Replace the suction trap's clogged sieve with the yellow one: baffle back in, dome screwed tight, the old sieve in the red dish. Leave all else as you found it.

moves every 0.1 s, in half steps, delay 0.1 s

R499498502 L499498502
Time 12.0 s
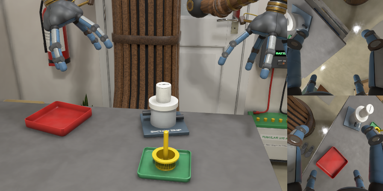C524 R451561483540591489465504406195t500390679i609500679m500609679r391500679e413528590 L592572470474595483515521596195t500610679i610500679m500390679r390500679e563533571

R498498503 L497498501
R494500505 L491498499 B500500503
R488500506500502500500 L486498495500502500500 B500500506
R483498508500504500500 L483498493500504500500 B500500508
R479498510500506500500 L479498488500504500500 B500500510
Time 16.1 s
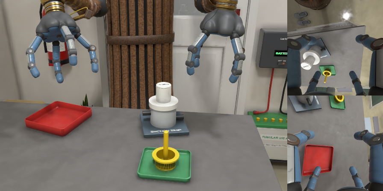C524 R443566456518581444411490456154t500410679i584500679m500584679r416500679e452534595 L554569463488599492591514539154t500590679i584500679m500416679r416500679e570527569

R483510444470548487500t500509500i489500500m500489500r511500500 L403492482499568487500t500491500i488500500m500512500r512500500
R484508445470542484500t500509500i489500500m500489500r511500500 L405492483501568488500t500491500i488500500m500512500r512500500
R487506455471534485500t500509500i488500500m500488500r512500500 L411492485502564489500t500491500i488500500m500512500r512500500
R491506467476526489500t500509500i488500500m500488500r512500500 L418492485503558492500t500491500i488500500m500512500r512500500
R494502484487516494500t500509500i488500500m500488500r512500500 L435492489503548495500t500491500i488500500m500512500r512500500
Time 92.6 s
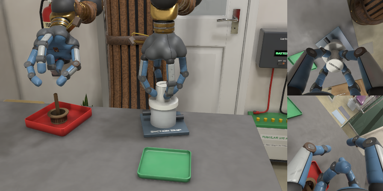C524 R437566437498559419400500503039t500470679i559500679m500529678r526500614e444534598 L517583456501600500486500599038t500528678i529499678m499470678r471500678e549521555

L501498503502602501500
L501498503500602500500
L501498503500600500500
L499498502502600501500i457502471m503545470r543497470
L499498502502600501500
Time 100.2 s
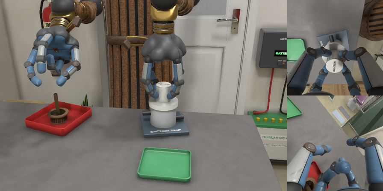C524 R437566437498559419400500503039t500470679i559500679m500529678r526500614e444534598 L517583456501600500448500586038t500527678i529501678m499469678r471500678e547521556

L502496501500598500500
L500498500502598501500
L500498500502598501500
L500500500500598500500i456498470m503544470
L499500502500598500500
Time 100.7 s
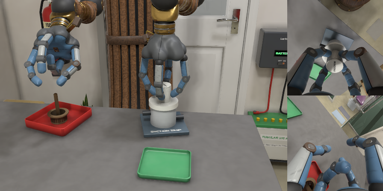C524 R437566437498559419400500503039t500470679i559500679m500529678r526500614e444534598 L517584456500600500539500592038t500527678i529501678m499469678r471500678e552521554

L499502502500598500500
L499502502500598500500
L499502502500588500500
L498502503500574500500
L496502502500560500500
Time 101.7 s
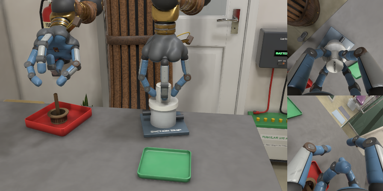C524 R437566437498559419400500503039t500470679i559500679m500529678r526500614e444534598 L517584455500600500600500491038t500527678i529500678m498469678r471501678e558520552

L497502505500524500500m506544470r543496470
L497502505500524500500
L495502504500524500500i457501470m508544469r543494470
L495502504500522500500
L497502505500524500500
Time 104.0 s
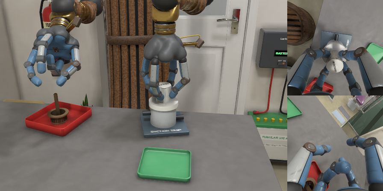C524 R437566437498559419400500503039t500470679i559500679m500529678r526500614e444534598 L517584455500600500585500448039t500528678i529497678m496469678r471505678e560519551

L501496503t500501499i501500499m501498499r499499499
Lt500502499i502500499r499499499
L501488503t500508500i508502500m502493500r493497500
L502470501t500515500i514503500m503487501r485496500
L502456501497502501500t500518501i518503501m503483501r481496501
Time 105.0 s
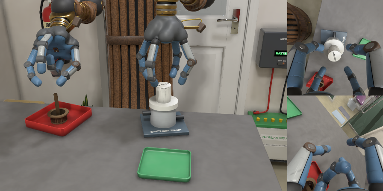C524 R437566437498559419400501503039t500470679i559500679m500529678r526500614e444534598 L518571455497599489584497446096t500558678i558500679m499442679r442500679e562522556

L519474525465500508500
L521482529465500508500
L523488530465500508500
L525490531465500508500
L525490531465498508500
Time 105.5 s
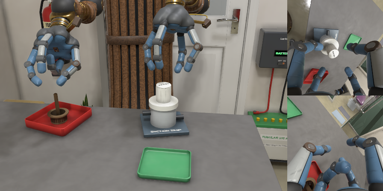C524 R437566437498559419400501503039t500470679i559500679m500529678r526500614e444534598 L522564461489591459584487448099t500559678i560500678m500441679r441500679e562532584

L525492531467498509500
L521492526471500507500
L513496513483500503500
hold
hold
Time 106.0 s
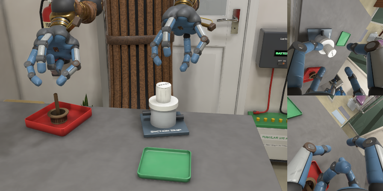C524 R437566437498559419400500503039t500470679i559500679m500529678r526500614e444534598 L527561467483577438586481452099t500559679i560500678m500441679r441500679e557534609

hold
hold
hold
hold
hold
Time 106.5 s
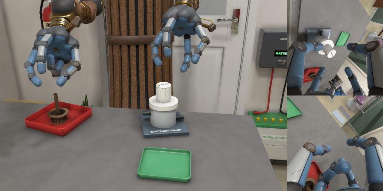C524 R437566437498559419400500503039t500470679i559500679m500529678r526500614e444534598 L527562466483577438586480452099t500559679i560500678m500441679r441500679e557534609

hold
hold
L501498503
hold
hold
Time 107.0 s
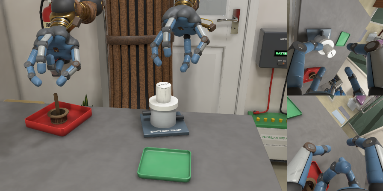C524 R437566437498559419400500503039t500470679i559500679m500529678r526500614e444534598 L527562466483577438586480452099t500559679i560500678m500441679r441500679e557534609

hold
hold
hold
hold
hold
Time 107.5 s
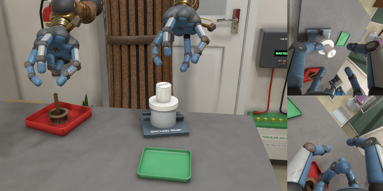C524 R437566437498559419400500503039t500470679i559500679m500529678r526500614e444534598 L527562466483577438586480452099t500559679i560500678m500441679r441500679e557534609

done
